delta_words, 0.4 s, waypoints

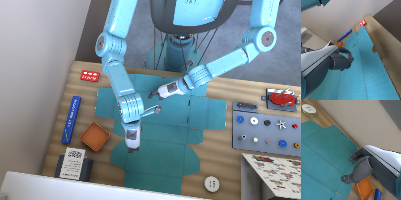R -55 854 154, 2 97 25, -12 25 -96, 55, tips 15 12 125, 21 82 125, 4 82 125. L 59 921 339, -9 100 -2, 96 9 25, 0, tips 33 -78 95, 28 -110 121, 5 -40 64. Base. Camera 969, 0 94 33, 100 0 0

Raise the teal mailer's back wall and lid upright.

R left 49 down 2 near 53 tipnear 6 cw 6 tipleft 1 close 5t500503500i500498500m500497500 L left 9 down 45 near 6 cw 1t500500500i500500500m500500500
